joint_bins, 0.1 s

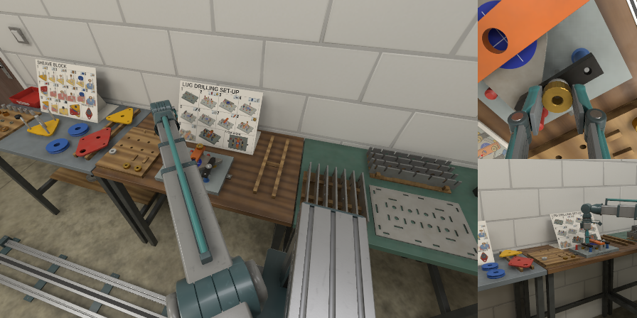R joints 51 94 87 87 0 -94 161, 449 -489 96, 0 0 -100, 53 85 0, 31. Torso joints 674. Base. Camera -22 93 786, 20 -67 -72, -96 -29 0

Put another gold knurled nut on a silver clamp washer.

128 128 128 128 128 128 129 56 128 128 128 128
